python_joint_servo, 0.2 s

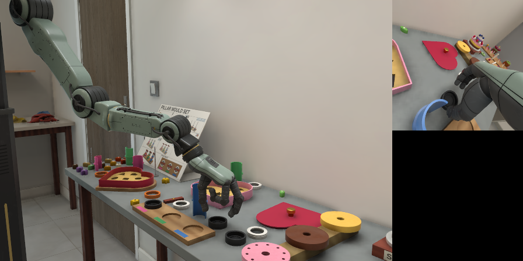R joints 80 35 51 8 -50 -13, 245 -700 855, 1 1 -100, 34 -94 0, 62, tips 19 16 148, 31 97 150, 8 97 150, -13 49 80. Torso joints 745. Base. Camera -554 -1303 1262, 75 64 -17, 65 -76 -1
arm.servo_j([1.398, 0.608, 0.890, 0.143, -0.868, -0.229])
arm.gripper.move(0.062)
arm.move_thumb(0.019, 0.016, 0.148)
arm.move_index(0.031, 0.097, 0.150)
arm.move_middle(0.008, 0.097, 0.150)
arm.move_ring(-0.013, 0.049, 0.080)
torso.move(0.745)
base.move(0.000, 0.000, 0.000)

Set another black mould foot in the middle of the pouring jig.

arm.servo_j([1.397, 0.607, 0.880, 0.142, -0.854, -0.232])
arm.move_thumb(0.019, 0.017, 0.148)
